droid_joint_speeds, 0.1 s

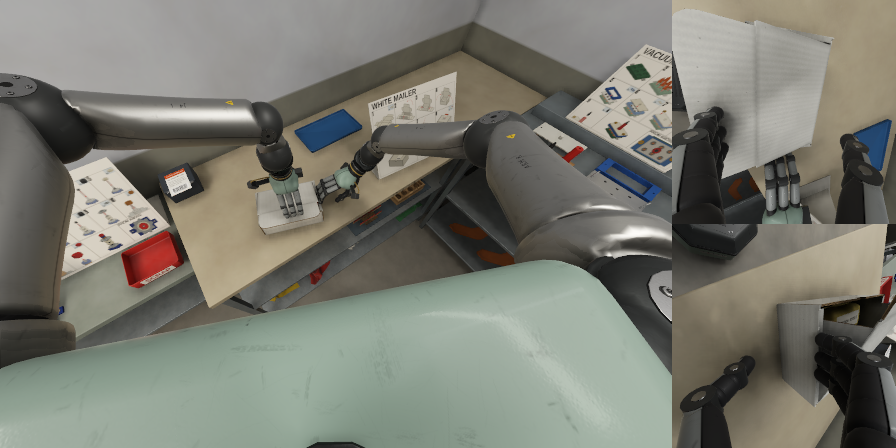R joints 75 25 -114 61 -33 32 41, 600 -79 67, -6 61 -79, -8 79 61, 68, tips 0 -43 145, 23 43 147, 0 43 147, -23 43 147. L joints 94 16 -113 94 -66 -13 -8, 569 58 180, 27 2 -96, 96 8 27, 126, tips 0 76 145, 23 -75 146, 0 -74 146, -23 -74 146. Torso joints 912. Base. Head -11 62. Camera 116 -12 769, 46 -9 -88, -18 -98 0

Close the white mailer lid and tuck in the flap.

[0.00, 0.00, 0.00, 0.00, 0.00, 0.00, 0.00, 0.57, 0.000, 0.000, 0.000, 0.000, -0.021, 0.000, 0.000, -0.012, 0.000, 0.000, -0.012, 0.001, -0.31, -0.12, -0.14, -0.01, 0.25, -0.46, 0.09, 0.00, 0.000, 0.000, 0.000, 0.000, 0.000, 0.000, 0.000, 0.000, 0.000, 0.000, 0.000, 0.000, -0.001, 0.000, 0.000, 0.00, 0.00, 0.00]
